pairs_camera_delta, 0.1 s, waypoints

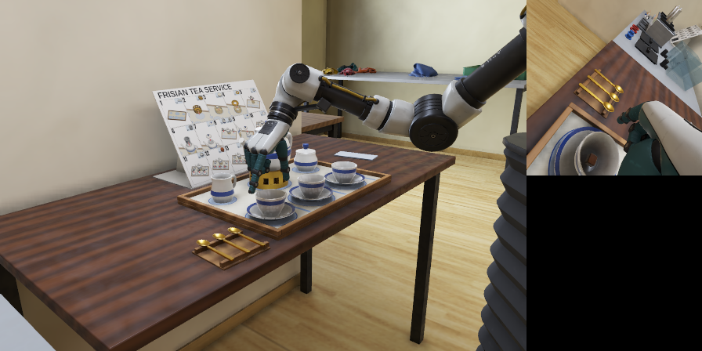R 14 15 981, 2 96 29, -67 23 -71, 72, tips 15 -12 123, 15 105 124, 6 43 74, -10 40 66, -21 39 60. Base. Camera 396, -2 -95 -30

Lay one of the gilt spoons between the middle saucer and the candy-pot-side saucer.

position x=-8 y=+4 z=-8 rotation rx=+0.2 ry=+0.6 rz=+0.0 grip=-6 thumb thumb_x=+0 thumb_y=+6 thumb_z=+1 index index_x=+0 index_y=-6 index_z=+1 middle middle_x=+0 middle_y=+0 middle_z=+0 ring ring_x=+0 ring_y=+0 ring_z=+0 little little_x=+0 little_y=+0 little_z=+0 | base forward=+0 left=+1 turn_left=+0.1
